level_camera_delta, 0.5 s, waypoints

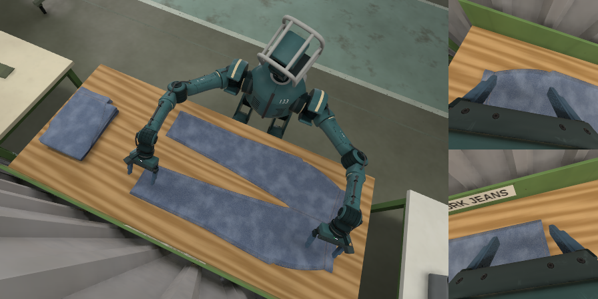R -289 943 254, -25 80 -54, -92 -1 40, 103. L 475 937 -39, -20 81 -55, -94 0 34, 105. Base. Camera 1112, 7 92 39, 100 -8 0

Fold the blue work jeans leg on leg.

R490560480495502502497 L490560470496491501495 B500500500
